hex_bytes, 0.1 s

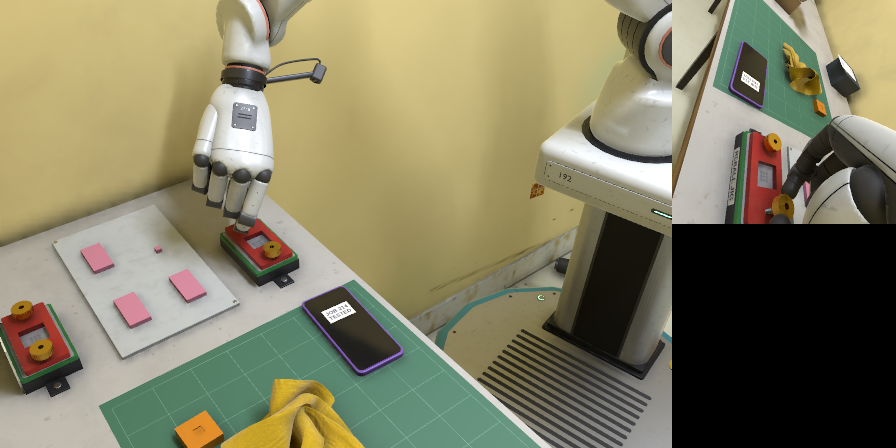R -150 601 805, -25 97 -3, 14 0 -99, 9, tips 24 45 154, 25 86 157, 9 63 91, -15 60 81, -31 59 74. Camera 1449, 0 60 80, 100 0 0

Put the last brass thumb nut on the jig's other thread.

8047F380D800800800FFF8008008008008008008007F480B800800800800800800
